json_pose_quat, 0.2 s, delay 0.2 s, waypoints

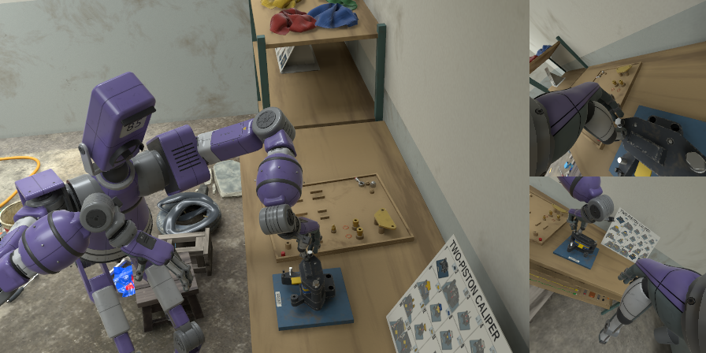R 481 -54 1089, 0 1 -100, 67 74 1, 96, tips 15 -12 123, 21 106 124, 4 106 125, -13 107 122. L 484 354 942, -3 6 -100, 37 -92 -7, 20, tips 15 -29 124, 23 -64 125, 6 -65 125, -10 -40 66. Base. Camera 1479 -371 2014, -71 43 -55, 56 83 -7
{"right": {"position": [0.481, -0.054, 1.089], "rotation": [0.001, -0.361, -0.932, -0.003], "gripper": 0.096, "thumb": [0.015, -0.012, 0.123], "index": [0.021, 0.106, 0.124], "middle": [0.004, 0.106, 0.125], "ring": [-0.013, 0.107, 0.122]}, "left": {"position": [0.484, 0.354, 0.942], "rotation": [0.033, -0.981, -0.191, 0.007], "gripper": 0.020, "thumb": [0.015, -0.029, 0.124], "index": [0.023, -0.064, 0.125], "middle": [0.006, -0.065, 0.125], "ring": [-0.010, -0.040, 0.066]}, "base": [0.000, 0.000, 0.000]}

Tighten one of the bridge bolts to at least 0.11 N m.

{"right": {"position": [0.482, -0.055, 1.089]}, "left": {"gripper": 0.013, "thumb": [0.015, -0.033, 0.124], "index": [0.023, -0.061, 0.125], "middle": [0.006, -0.061, 0.125], "ring": [-0.010, -0.040, 0.065]}, "base": [0.000, 0.000, -0.001]}
